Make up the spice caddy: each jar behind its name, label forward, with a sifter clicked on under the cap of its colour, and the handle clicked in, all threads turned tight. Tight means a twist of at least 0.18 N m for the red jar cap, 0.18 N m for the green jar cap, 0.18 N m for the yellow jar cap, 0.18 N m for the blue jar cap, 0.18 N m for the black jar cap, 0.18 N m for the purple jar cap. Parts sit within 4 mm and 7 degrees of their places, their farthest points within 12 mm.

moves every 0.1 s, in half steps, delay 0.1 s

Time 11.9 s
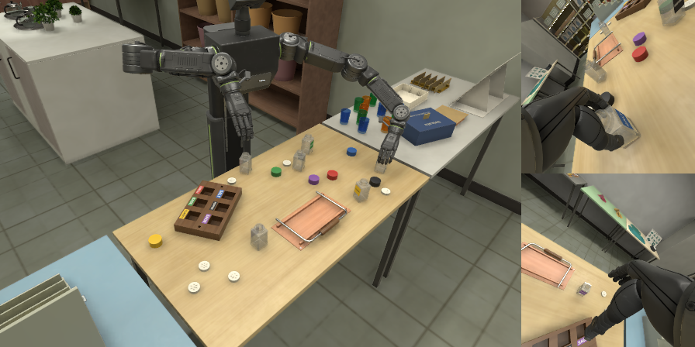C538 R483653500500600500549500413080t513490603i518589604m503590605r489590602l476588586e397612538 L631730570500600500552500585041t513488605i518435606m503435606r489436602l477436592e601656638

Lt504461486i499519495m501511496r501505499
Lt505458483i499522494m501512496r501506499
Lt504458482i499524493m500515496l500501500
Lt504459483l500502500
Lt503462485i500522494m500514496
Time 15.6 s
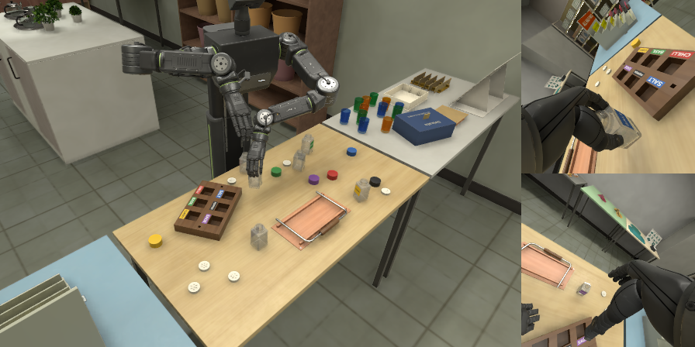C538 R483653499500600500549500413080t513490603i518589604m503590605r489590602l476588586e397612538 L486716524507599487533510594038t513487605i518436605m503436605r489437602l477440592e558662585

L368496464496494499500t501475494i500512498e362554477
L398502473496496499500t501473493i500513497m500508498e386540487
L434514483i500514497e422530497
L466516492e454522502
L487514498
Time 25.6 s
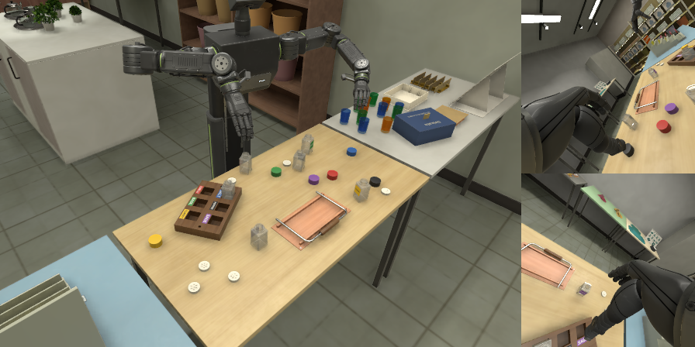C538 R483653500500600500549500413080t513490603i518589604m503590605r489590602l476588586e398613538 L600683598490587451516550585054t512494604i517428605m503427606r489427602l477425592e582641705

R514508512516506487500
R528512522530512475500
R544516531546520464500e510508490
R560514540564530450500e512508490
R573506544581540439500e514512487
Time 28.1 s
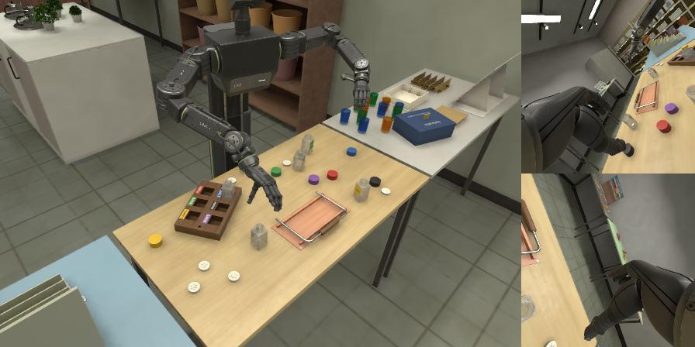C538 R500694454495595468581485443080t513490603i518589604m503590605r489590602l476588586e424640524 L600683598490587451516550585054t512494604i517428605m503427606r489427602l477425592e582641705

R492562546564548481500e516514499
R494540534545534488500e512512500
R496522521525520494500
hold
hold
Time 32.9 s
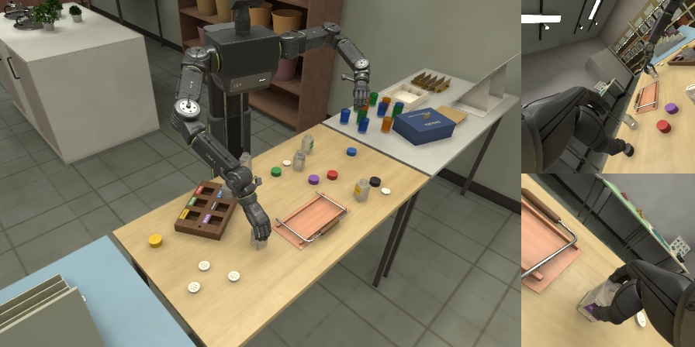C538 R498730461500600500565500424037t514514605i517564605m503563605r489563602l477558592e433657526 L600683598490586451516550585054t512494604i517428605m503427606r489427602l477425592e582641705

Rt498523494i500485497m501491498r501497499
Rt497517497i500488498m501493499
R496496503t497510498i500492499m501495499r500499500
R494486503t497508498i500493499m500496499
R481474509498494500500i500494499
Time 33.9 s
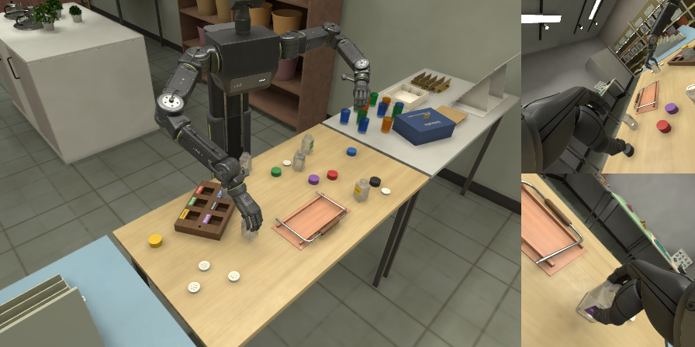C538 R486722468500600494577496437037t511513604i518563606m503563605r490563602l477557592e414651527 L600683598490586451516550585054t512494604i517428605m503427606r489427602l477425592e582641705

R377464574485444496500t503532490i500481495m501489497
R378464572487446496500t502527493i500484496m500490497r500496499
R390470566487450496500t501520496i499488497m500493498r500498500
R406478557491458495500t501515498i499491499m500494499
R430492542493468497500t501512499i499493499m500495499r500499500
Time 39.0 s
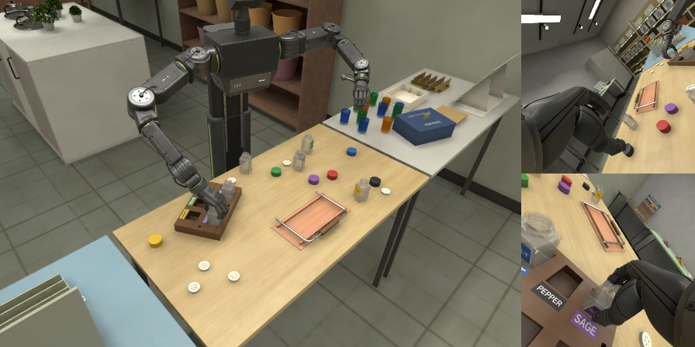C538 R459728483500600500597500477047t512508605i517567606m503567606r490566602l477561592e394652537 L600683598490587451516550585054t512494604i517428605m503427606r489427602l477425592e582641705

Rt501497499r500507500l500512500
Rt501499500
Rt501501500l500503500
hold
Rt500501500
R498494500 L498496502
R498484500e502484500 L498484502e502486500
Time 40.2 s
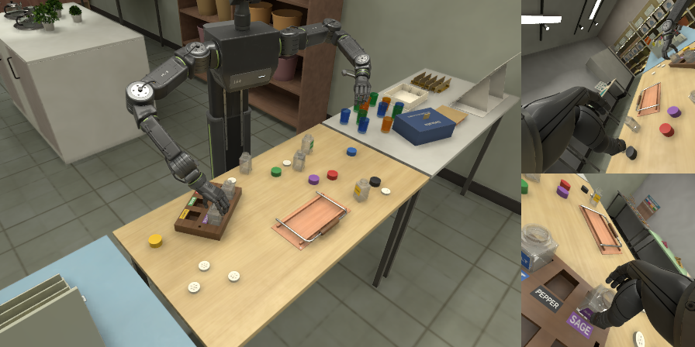C538 R459719483500600500597500477055t513506604i517573605m503573605r490573602l477575592e393644537 L600674598490587451517550585054t512494604i517428605m503427606r489427602l477425592e582633706

R498446502e502450500 L500446500e502450498
R498444502e502446500 L500444500e502446498
R498442502e502442500 L500442502e502442500
R498440502e502440500 L498438502e500438500
R498440502e502440498 L498440502e502438500
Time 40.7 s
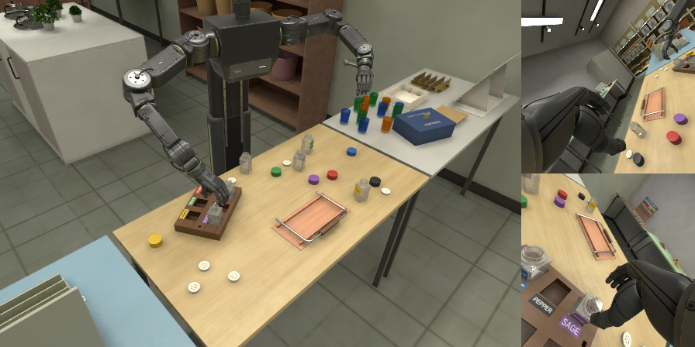C538 R459709483500600500597500477055t513506604i517573605m503573605r490573602l477575592e393632537 L600664598490587451517550585054t512494604i517428605m503427606r489427602l477425592e582622705

R500446500e502446498 L498446502e500446498
R500454500e502454500 L498454502e502454498
R500462500e506458499 L498462500e502456498
R498474502e506468499 L498474502e504464499
L498486502
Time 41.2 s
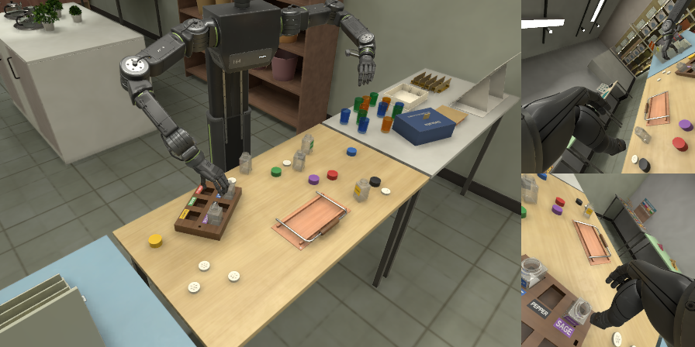C538 R460699483500600500597500477055t513506604i517573605m503573605r490573602l477575592e394623537 L600654598490586451516550585054t512494604i517428605m503427606r489427602l477425592e582612705

hold
hold
hold
R503488506t500499500i500501500m501501500r500502500l500501500
R508482513500498500500
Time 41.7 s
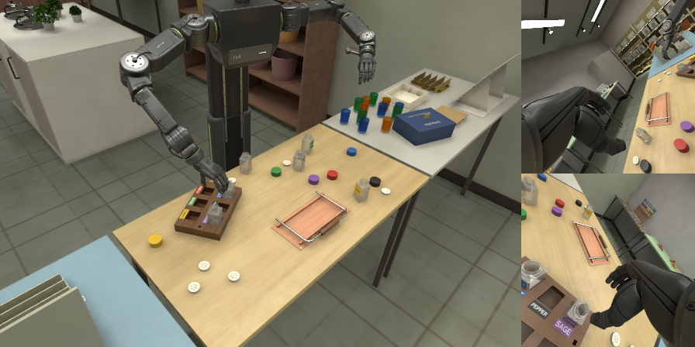C538 R460698483500600500597500477055t513506604i517573605m503573605r490574602l477575592e394622537 L600653598490587451516550585054t512494604i517428605m503427606r489427602l477425592e582611705

R522482533500492500500m500501500r500501500
R540492556500484500500t500499500
R561502581500476500500
R576510600500470500500
R587514615500466500500e522502486
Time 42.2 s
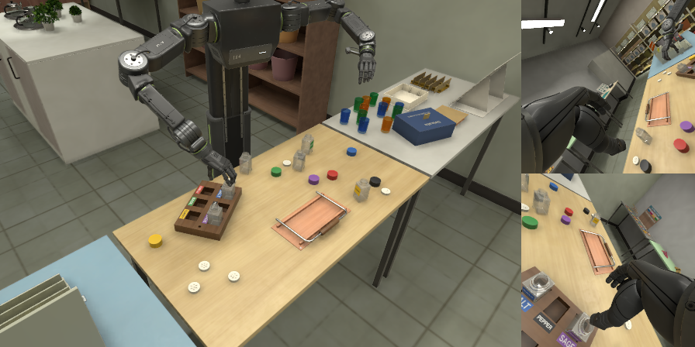C538 R470698496499600499600501491057t513505604i517574605m503574605r490575602l476576591e393621537 L600653598490587451516550585054t512494604i517428605m503427606r489427602l477425592e582611705

R592516620500466498500
R592516622502466500500
R592516624502464500500
R592516624502464500500
R592516624500464498500e568518472
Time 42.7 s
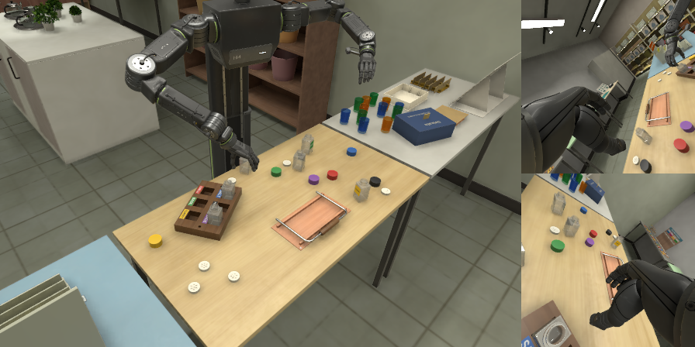C538 R489701521499600499599501515057t513505604i517574605m503574605r490575602l476576591e401623533 L600653598490587451516550585054t512494604i517428605m503427606r489427602l477425592e582611705

R592516624502464498500e576520473
R592516624500464498500e587520473
R592516624500466500500
R592516624500466500500
R592516624502466500500
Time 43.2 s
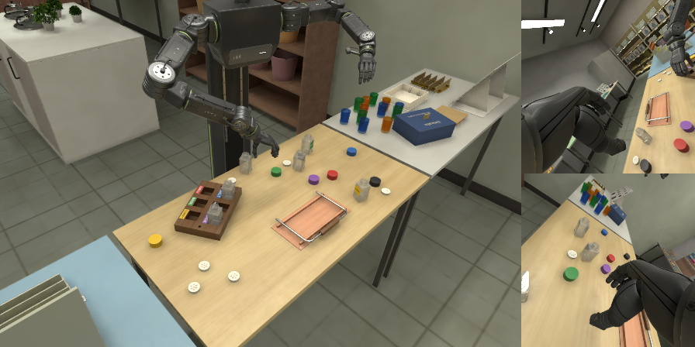C538 R506705543500600499593501536057t513505604i517574605m503574605r490575602l476576591e419628528 L600653598490587451516550585054t512494604i517428605m503427606r489427602l477425592e582611705

R590516624502464500500
R590516624502464498500
R590516624500464498500e628534512
R592516624500466498500e632532522
R592516622500466498500e635530531
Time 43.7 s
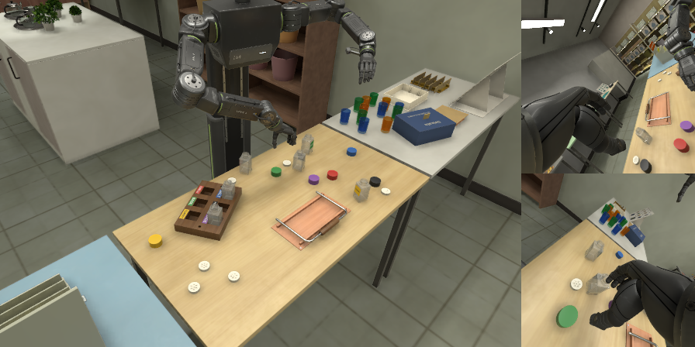C538 R525708567500600500582500558057t513505604i517574605m503574605r490575602l476576591e443635529 L600653598490587451516550585054t512494604i517428605m503427606r489427602l477425592e582611705

R592516622500464498500
R590516622500464500500
R590516622502464500500
R588516621500466498500
R580514610500470498500e600542586
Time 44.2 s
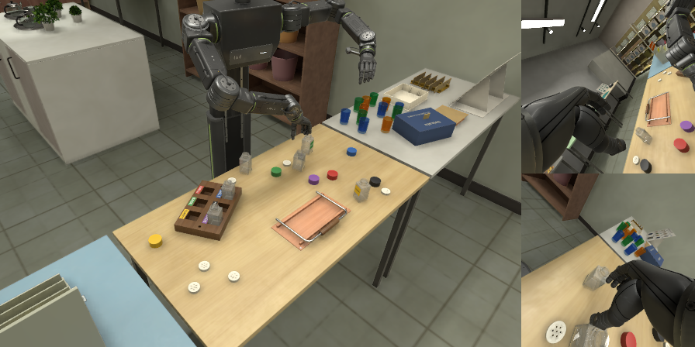C538 R543712592499600500565501576057t513505604i517574605m503574605r490575602l476576591e469642540 L600653598490587451516550585054t512494604i517428605m503427606r489427602l477425592e582611705

R569514596500474498500e576550586
R548518567502482498500e547550573
R528520542502488498500e526542554
R512516520e509526531
hold
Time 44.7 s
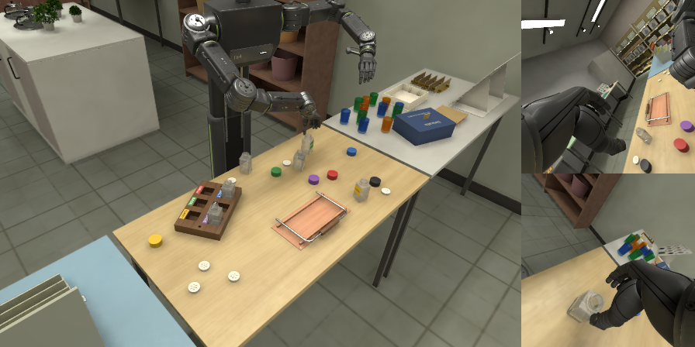C538 R553716605500600500554500584057t513505604i517574605m503574605r490575602l476576591e479650553 L600653598490586451516550585054t512494604i517428605m503427606r489427602l477425592e582611705

R498504502
hold
hold
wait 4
R496498499
hold
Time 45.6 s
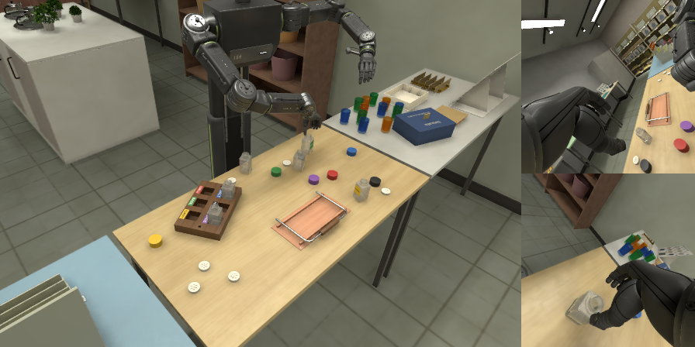C538 R554716605500600500554500584057t513505604i517574605m503574605r490575602l476576591e479651554 L600653598490586451516550585054t512494604i517428605m503427606r489427602l477425592e582611705

R496498499
hold
hold
R496506501500502500500
R496516501e494518513
R494532501500504500500e488534524
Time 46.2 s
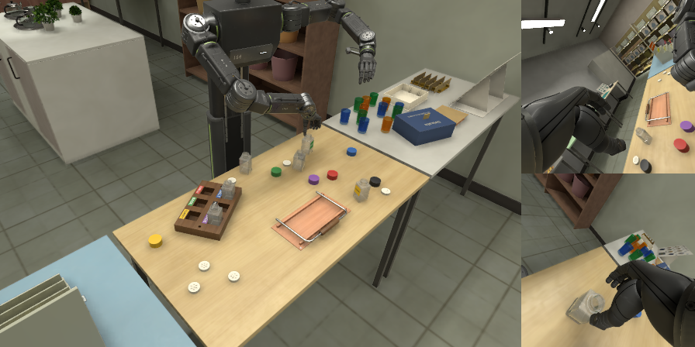C538 R553718605500600500555500584057t513505604i517574605m503574605r490575602l476576591e478651554 L600653598490587451516550585054t512494604i517428605m503427606r489427602l477425592e582611705

R496546501e486546535
R496558501e487550543
R496560503t500503500i500496500m500497500r500498500l500497500e490550548
R496552503t500509500i500490500m500492500r500492500l500492500e491540544
R496538503t500512500i500488500m500488500r500488500l500489500e494530536
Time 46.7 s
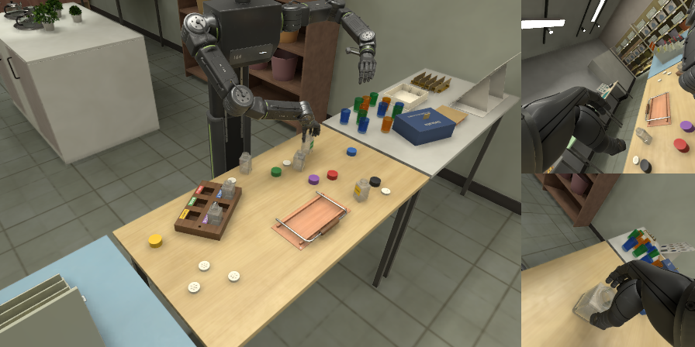C538 R553728605500600501556500583050t513508604i517570605m503571605r490572602l477572592e476661562 L600653598490587451516550585054t512494604i517428605m503427606r489427602l477425592e582611705

Rt500506500i500497500m500499500r500493500l500495500
R496510501t501518497i500492499m500497499r500495500l500497500
Rt503534490i500484497m500494498r500495499
Rt505541483i500478494m501489497r500494499
Rt504539484i500477494r500493499
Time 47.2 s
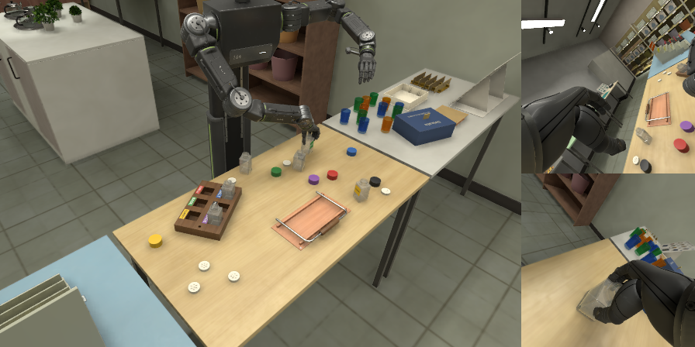C538 R553730605500600500556500583037t513515604i517565605m503566605r490565602l477565592e475663564 L600653598490587451516550585054t512494604i517428605m503427606r489427602l477425592e582611705

Rt504541483i500474493m500487497l500496500
Rt503540483i499474493m500487497
Rt503537485i499476494m500488498
Rt502533488i499480495m500490498r500494499
Rt501529491i500483496m500492498
Rt501525493i500485497m501493498r501495499
Rt500523494i500486498m501494499r501496499
R498496500t500521495
R496484501t500520495
R496460501t500523494i500485497
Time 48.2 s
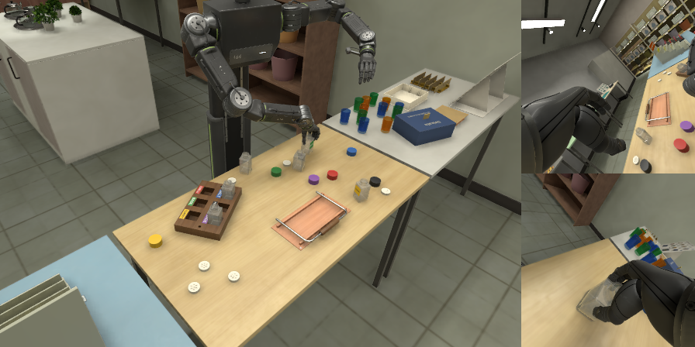C538 R553730605500600500556500583038t513514604i517565605m504565605r490565602l477561592e475663564 L600653598490586451516550585054t512494604i517428605m503427606r489427602l477425592e582611705

R498426500t500525494i500485497
R496400499500502500500t501527492i500484496m500493498
R489388494500506500500t501528492i499483496
R474392480500516500500
R452408460500532498500t501529492
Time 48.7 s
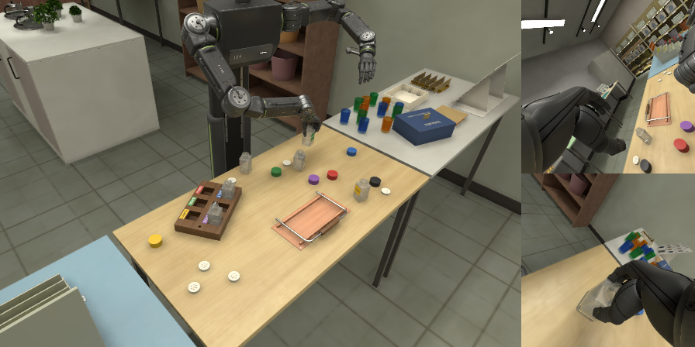C538 R552712604500600500558500581038t513514604i517564605m503565605r490565602l477561592e472658555 L600653598490586451516550585054t512494604i517428605m503427606r489427602l477425592e582611705

R426432438499550496500
R404456417499568496500
R390476405501578496500
R383488398501584494500
R381494397499586494500t501527493i500484497
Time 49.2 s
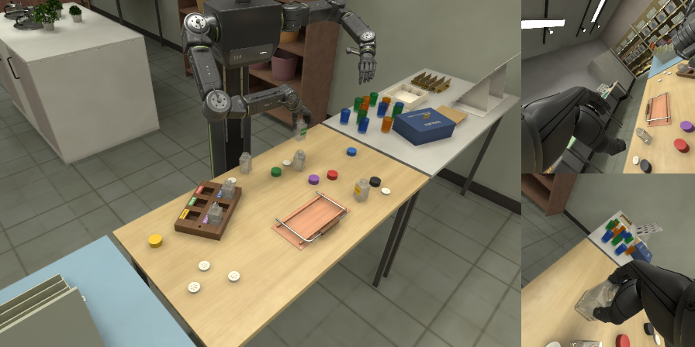C538 R535703588503600499587498548038t513514604i517564605m503565605r490565602l476561592e447659544 L600653598490586451516550585054t512494604i517428605m503427606r489427602l477425592e582611705

R378496395497586496500
R378498395495588497500
R378498395495588497500
R378498395495588497500
R378498395494586499500
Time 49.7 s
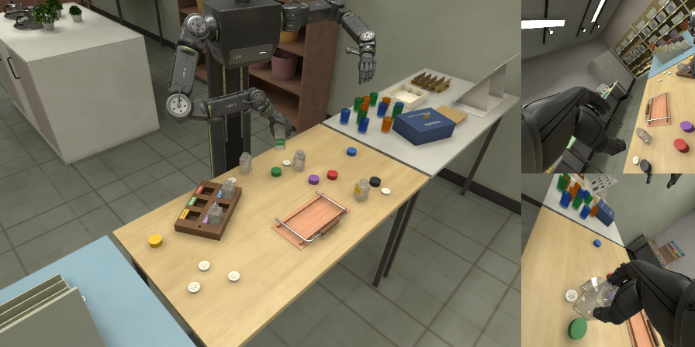C538 R512702567505600495599495490038t513514604i517565605m503565605r490565602l476561592e414661548 L600653598490586451516550585054t512494604i517428605m503427606r489427602l477425592e582611705

R378500393494586499500e390472533
R380500393494586499500e404466531
R380500393494588499500t501526493i500485497r500497500e415464527
R380500393492588501500e429464524
R380498395492588501500
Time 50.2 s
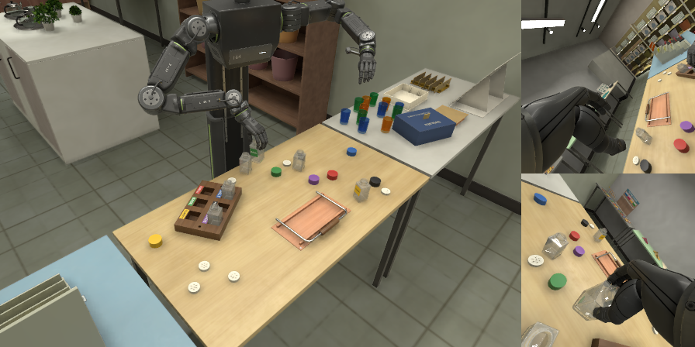C538 R491702547502600491580493441038t513514604i517565605m503565605r490565602l476561592e394654554 L600653598490586451516550585054t512494604i517428605m503427606r489427602l477425592e582611705

R380498395492588503500
R395498409494576503500
R424500434496554503500
R450500460496534503500
R469502475498522502500
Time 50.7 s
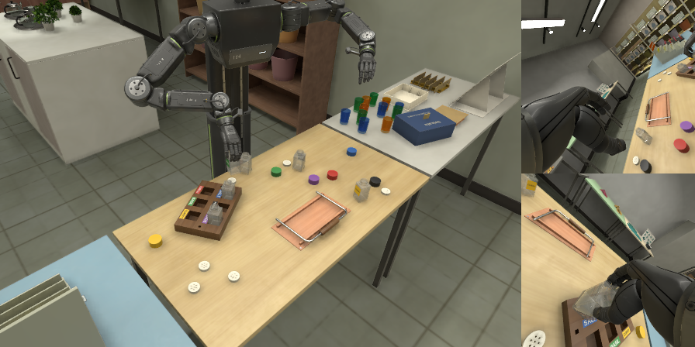C538 R471701529496599488541491409038t513514604i517565605m503565605r490565602l476561592e387649556 L600653598490587451516550585054t512494604i517428605m503427606r489427602l477425592e582611705

R475502482498516502500
R477500484498514502500
R477500484498514502500
R479498483498514502500e499494494
R479498483498514500500e498488490
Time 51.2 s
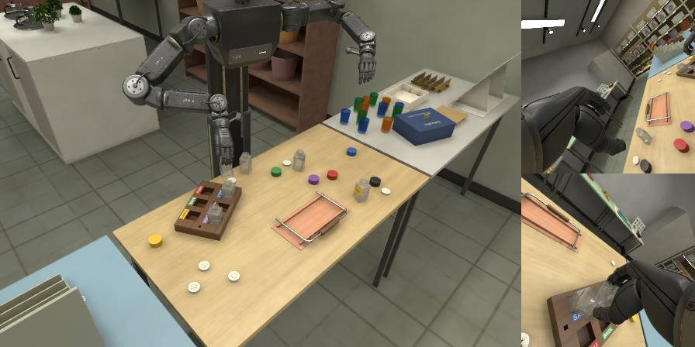C538 R466702525493599488531490405038t513514604i517565605m503565605r490565602l476561592e386648556 L600653598490587451516550585054t512494604i517428605m503427606r489427602l477425592e582611705

R483498485498514500500e501480480
R494498489500512498500e514452449
R490498488500512500500e523416421
R474500480500518500500e535388407
R456500467498526502500e536378413
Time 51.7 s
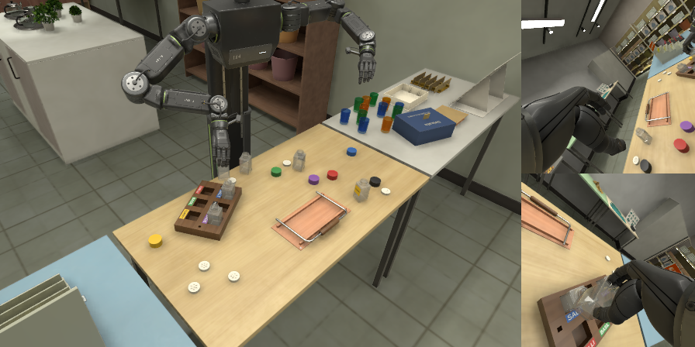C538 R464702521492599488521489403038t513514604i517565605m503565605r490565602l476561592e389637546 L600653598490587451516550585054t512494604i517428605m503427606r489427602l477425592e582611705

R445500461498532502500e537390431
R442498457499534504500e530414452
R446498459499534504500e524432465
R448504456499536504500e518454477
R442522447498542502500e518480485
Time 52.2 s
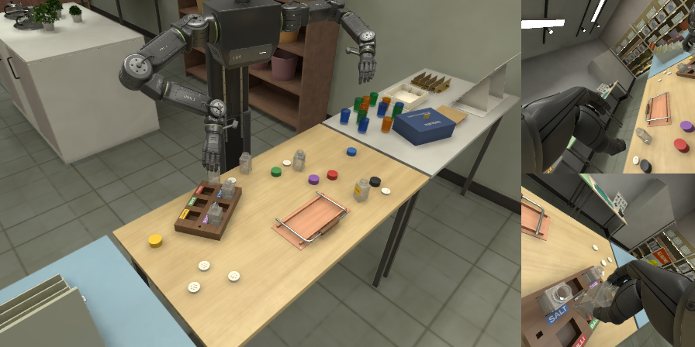C538 R455702514489599489502489401038t513514604i517565605m503565605r490565602l476561592e395620536 L600653598490587451516550585054t512494604i517428605m503427606r489427602l477425592e582611705

R440544447498544502500e520502488
R452568458498534502500
R469578475498522502500
R486570488
R494550499
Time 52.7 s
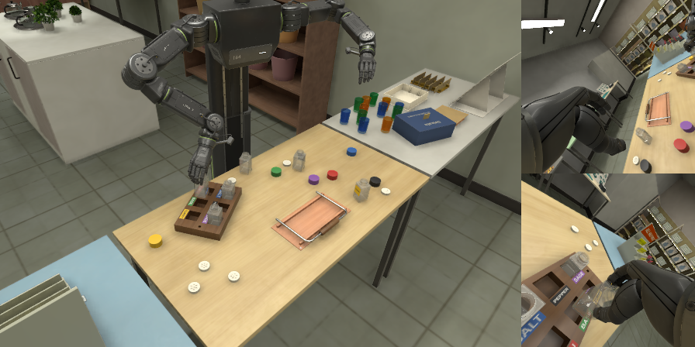C538 R445715505485598491478488403038t513514604i517565605m503565605r490565602l476561592e400624533 L600653598490587451516550585054t512494604i517428605m503427606r489427602l477425592e582611705

R498526502
hold
hold
hold
hold
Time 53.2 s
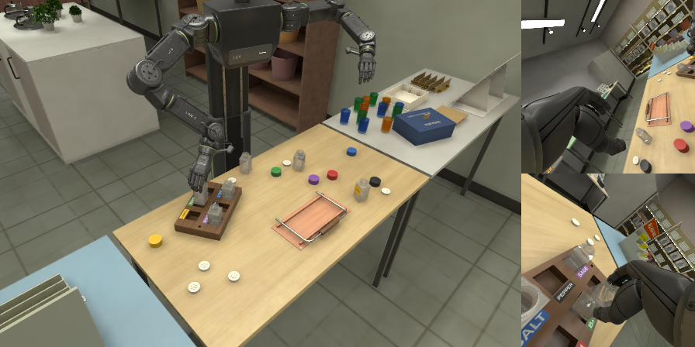C538 R445718505485598491478488403038t513514604i517565605m503565605r490565602l476561592e402626533 L600653598490587451516550585054t512494604i517428605m503427606r489427602l477425592e582611705

hold
hold
R500500502
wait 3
R502496502501502506500
R504494501504502513500t502526493e526498487
R511494504507502519500e552482473
R508492501506502521500e575464463
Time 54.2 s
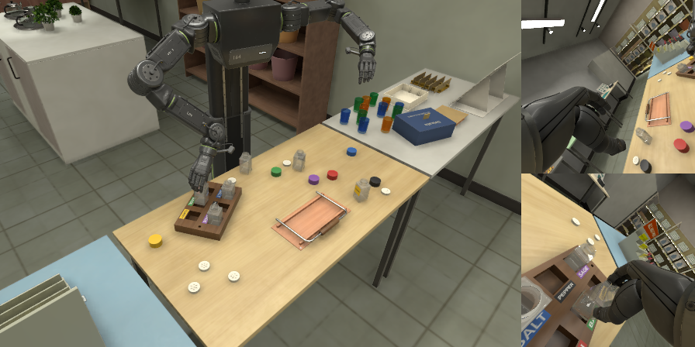C538 R446718506481598492478488403038t513514604i517565605m503565605r490565602l476561592e405626532 L600653598490587451516550585054t512494604i517428605m503427606r489427602l477425592e582611705

R504496497503502516500e568466468
R499500496
R498508498
R498514502
R501514504
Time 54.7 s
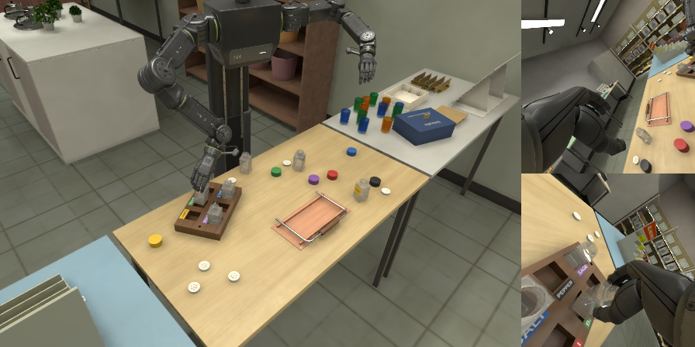C538 R446718505472596494478488403038t513514604i517565605m503565605r490565602l476561592e414622528 L600653598490587451516550585054t512494604i517428605m503427606r489427602l477425592e582611705

R503510504
hold
R503502504503500495500
R496504501507500491500
R489506498509500484500
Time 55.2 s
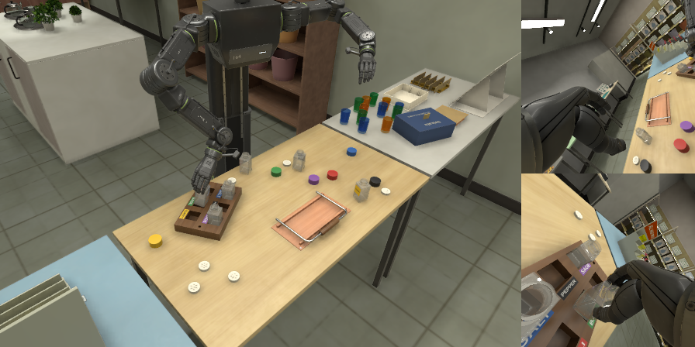C538 R447720506473596495477489403038t513514604i517565605m503565605r490565602l476561592e414623528 L600653598490587451516550585054t512494604i517428605m503427606r489427602l477425592e582611705

R483510495512500478500e445504520
R481512493514500475500e435506525
R483508495511500480500e447504521
R489504498i501484497e470504513
hold
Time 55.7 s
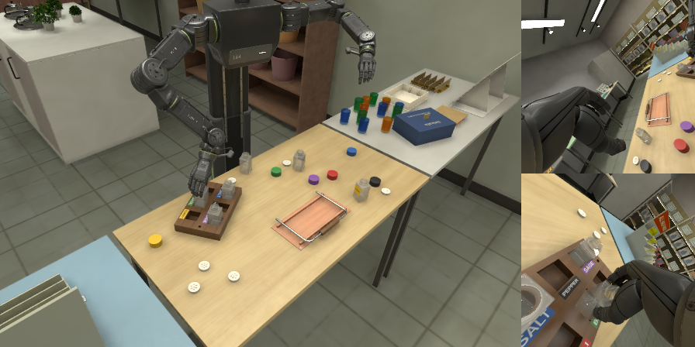C538 R444723504486599502477499403038t513514604i517565605m503565605r490565602l476561592e405624531 L600653598490587451517550585054t512494604i517428605m503427606r489427602l477425592e582611705

hold
hold
R498498502
R498502502
R498510502
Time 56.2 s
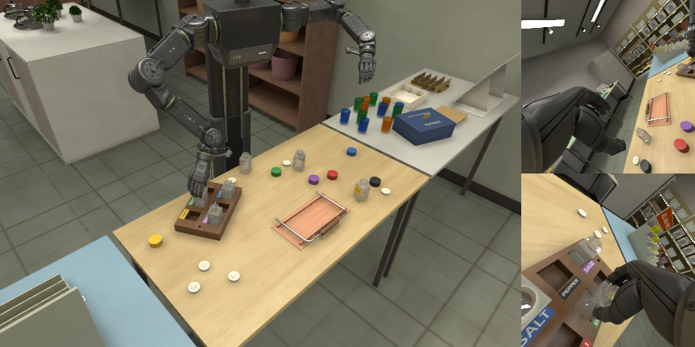C538 R444723504487599503477500403038t513514604i518565605m504565605r490565602l476561592e404624532 L600653598490587451517550585054t512494604i517428605m503427606r489427602l477425592e582611705

R498518502t501513498i500492499m500497500r500498500e503518504
R498522502t500501500i500499500m500499500r500499500e501522506
R498518502t500499500i500501500m500501500r500501500l500501500e499520506
R498510502t500499500i500502500m500502500r500502500l500502500
Rt500499500i500502500m500502500r500503500l500503500
